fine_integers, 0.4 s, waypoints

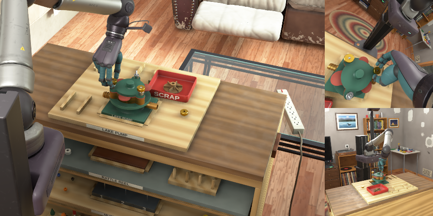R 493 -178 137, 7 -3 -100, -93 35 -8, 28, tips 15 25 124, 22 69 125, 6 67 125, -10 43 56, -22 42 51. Camera -941 -431 1107, 80 5 -60, 9 -100 3
49259,-17802,13725,-17604,25484,-1078,2813,1496,2456,12351,2232,6869,12544,560,6669,12465,-973,4301,5571,-2196,4162,5054

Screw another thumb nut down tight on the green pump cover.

49258,-17816,13628,-25761,16735,-715,2791,1507,2526,12402,2230,6888,12548,557,6677,12462,-981,4318,5545,-2147,4124,5141
